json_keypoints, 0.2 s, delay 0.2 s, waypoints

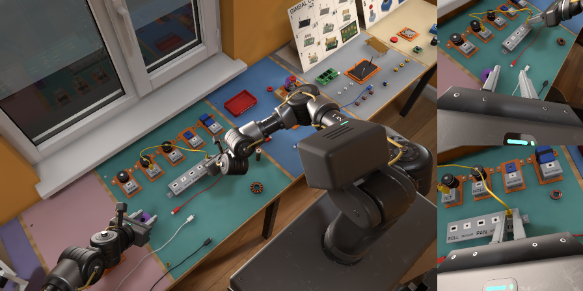R 596 -113 59, 70 -1 -72, -1 -100 1, 13. L 510 199 162, 36 -64 -68, -88 -47 -2, 40. Base. Camera 32 243 1130, 46 -33 -83, -64 -77 -5
{"right": {"points": [512.3, -111.6, 145.2, 595.8, -96.5, 58.9, 595.6, -129.3, 59.1]}, "left": {"points": [467.5, 275.9, 243.0, 483.8, 184.6, 161.2, 536.6, 212.7, 162.3]}, "base": [0.0, 0.0, 0.000]}

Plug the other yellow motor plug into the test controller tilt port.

{"right": {"points": [513.0, -112.1, 138.1, 596.4, -102.7, 51.8, 596.4, -122.7, 52.0]}, "left": {"points": [466.9, 275.9, 242.8, 483.9, 184.8, 161.0, 536.4, 213.3, 161.9]}, "base": [0.1, 0.0, 0.000]}
